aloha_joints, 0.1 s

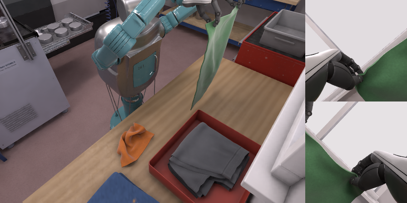R joints 144 15 -72 92 63 -90 67, 519 3 537, 58 9 -81, 80 13 59, 0, tips 15 43 123, 23 54 125, 5 54 125. L joints 149 48 -77 107 69 -90 59, 515 222 538, 60 3 -80, -80 -5 -60, 0, tips 17 -44 122, 24 -57 125, 4 -55 124. Torso joints 210. Base. Camera 813 -683 867, -44 51 -74, 75 66 0
[2.602, 0.836, -1.350, 1.869, 1.204, -1.577, 1.024, 0.00, 0.017, -0.044, 0.122, 0.024, -0.057, 0.125, 0.004, -0.055, 0.124, 2.511, 0.270, -1.258, 1.609, 1.095, -1.578, 1.173, 0.00, 0.015, 0.043, 0.123, 0.023, 0.054, 0.125, 0.005, 0.054, 0.125, 0.210, 0.000, 0.000, 0.000]

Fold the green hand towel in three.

[2.602, 0.835, -1.350, 1.869, 1.204, -1.577, 1.025, 0.00, 0.018, -0.065, 0.111, 0.020, -0.038, 0.117, 0.004, -0.048, 0.120, 2.510, 0.271, -1.258, 1.610, 1.094, -1.578, 1.173, 0.00, 0.019, 0.067, 0.111, 0.019, 0.037, 0.117, 0.005, 0.046, 0.121, 0.210, -0.004, 0.059, 0.003]
